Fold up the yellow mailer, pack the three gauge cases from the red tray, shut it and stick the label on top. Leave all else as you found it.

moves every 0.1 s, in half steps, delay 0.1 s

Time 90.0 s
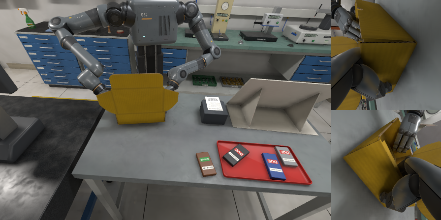C542 R443640397512589455599493512004t516539621i525559623m506560623r486560621e364559473 L503641403512571431598500517004t515460622i525441623m506439624r486439621e582598502

R510522506463502508500
R509520504465502502500i499489496m500494498r500496499
R508516503468500499500
R507514501477500498500
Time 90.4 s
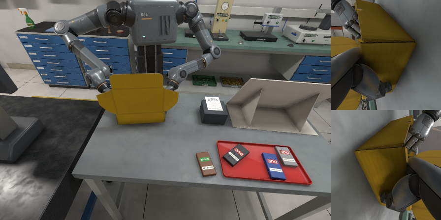C542 R444640397508574433599500512004t515538621i525558622m506559623r486559621e364565483 L503641403513571431598500518004t515461622i525441623m506439624r486439621e582598501

R504518500486500498500r500496499
R504526500r500497499
R504532500r500498499
R504538500
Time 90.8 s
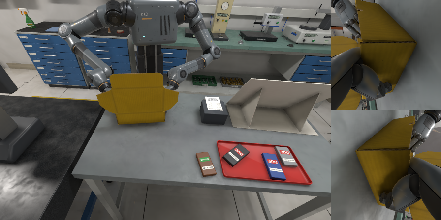C542 R444640397508571430599500511004t516537622i524557622m506558623r486558621e365570488 L503641403513571431598500518004t515461622i525441623m506439624r486439621e582598502

R502542499
hold
Rr500498499 Lt505470484i499511495m500506497
hold
